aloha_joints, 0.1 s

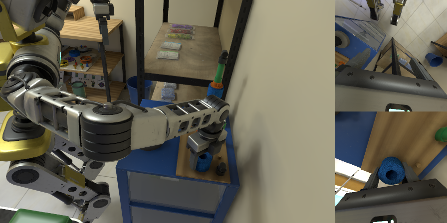R joints 111 58 -123 83 -77 76 -83, 487 -386 27, 0 0 -100, 97 23 0, 60. L joints 143 38 -98 117 -41 94 -102, 270 111 269, 0 0 -100, 0 100 0, 110. Torso joints 372. Base. Camera 208 -746 558, 30 73 -61, 94 -34 6
[2.504, 0.658, -1.709, 2.049, -0.719, 1.637, -1.774, 1.00, 1.937, 1.006, -2.149, 1.442, -1.341, 1.335, -1.448, 0.55, 0.372, 0.000, 0.000, 0.000]

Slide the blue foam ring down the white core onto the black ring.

[2.504, 0.658, -1.709, 2.049, -0.719, 1.637, -1.774, 1.00, 1.937, 1.006, -2.149, 1.441, -1.341, 1.335, -1.449, 0.52, 0.372, 0.000, 0.000, 0.000]
